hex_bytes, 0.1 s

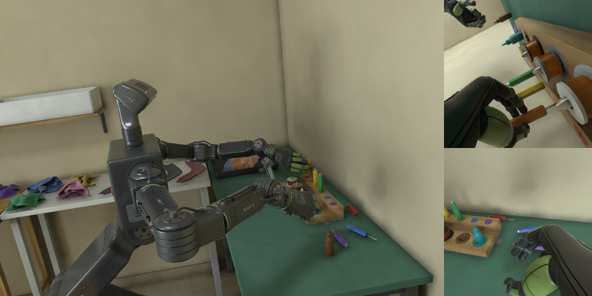R 169 541 1043, -3 77 63, 100 0 4, 35, tips 15 22 124, 24 72 126, 6 71 125, -10 40 66, -22 39 60. L 284 548 1429, 96 26 -8, 9 -1 100, 13, tips 15 -32 124, 24 -60 125, 6 -60 125, -10 -43 55, -22 -42 51. Base. Camera 663, -4 29 96, 99 12 0

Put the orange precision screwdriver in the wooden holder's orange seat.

800800800800800800A2A800800800800800800800800800800800800800800800825805810800800800FFF800800800800800800800800800800800800800800800800800800
